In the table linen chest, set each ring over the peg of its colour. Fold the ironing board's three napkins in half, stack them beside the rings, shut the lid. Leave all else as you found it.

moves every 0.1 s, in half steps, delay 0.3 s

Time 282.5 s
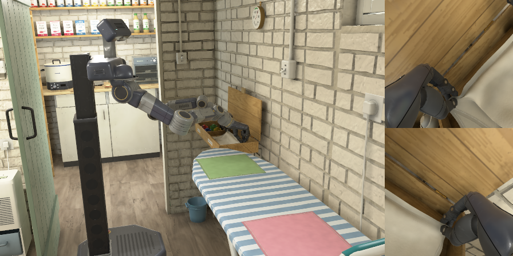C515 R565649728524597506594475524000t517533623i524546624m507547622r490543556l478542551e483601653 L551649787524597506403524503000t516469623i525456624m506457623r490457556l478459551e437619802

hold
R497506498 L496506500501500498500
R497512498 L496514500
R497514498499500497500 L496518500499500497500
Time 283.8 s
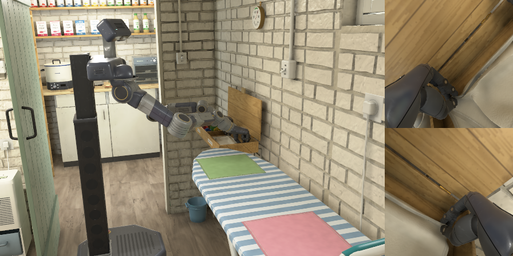C515 R566654728526596507594473523000t517533623i524546624m507547622r490543556l478542551e481604654 L551655787527596507404527503000t516469623i525456624m506457623r490457556l478459551e436621801

Rt498493502i501518501m500518503r500498508l501498507 Lt499505501i499481501m502480502r500502508l501502507
Rt498490502i500518500m500515502 Lt499509502i500482501m501481502r500502506
Rt499494501i499508500m500506501r500499503l500499503 Lt499505501i499491500m500492501
Rt500498500 Li500497500r500500502l500500502
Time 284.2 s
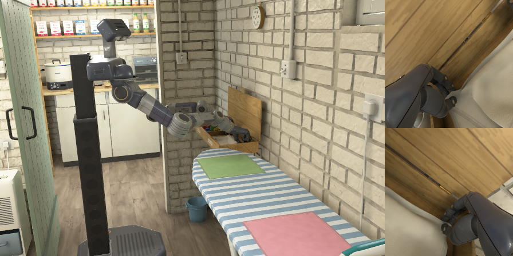C515 R566655728526596506594473523005t516535623i524555625m507557624r490541562l479540556e481604654 L551655787527596507404526503005t516466623i524446625m506445624r490459561l479461554e436621801

Ri500499500r500500501 Lm500501500r500500501
Li500501500
hold
hold
hold
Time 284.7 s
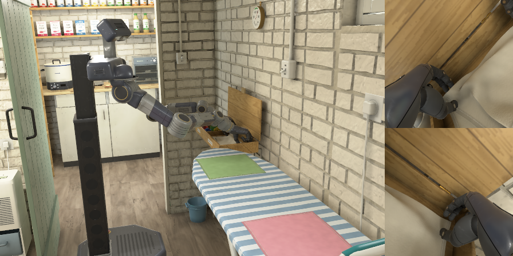C515 R566654728526596506594473523024t515527624i524566625m507567626r490540566l479539560e481604654 L551655787527596507404527503024t514472624i524434625m506434625r490460566l479461560e436621801

hold
L497498501
hold
L497498501
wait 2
R498486499e506490499 L498484499
R498474499e508484495 L500472500
R500468500501500498500e508484495 L500466500
R500470500 L500468500
R500468500 L499468502
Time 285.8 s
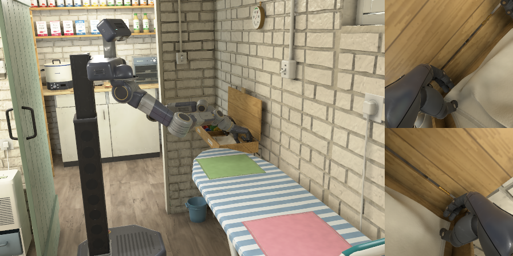C515 R566653728526596506594473523024t515527624i524566625m507566626r490540566l479539560e482604654 L551653787527596507404527503024t514472624i524434625m506434625r490460566l479461560e436621801

R498468499 L497468501
R497470501 L498468499
R496470500 L497470501
R494470499 L494470499
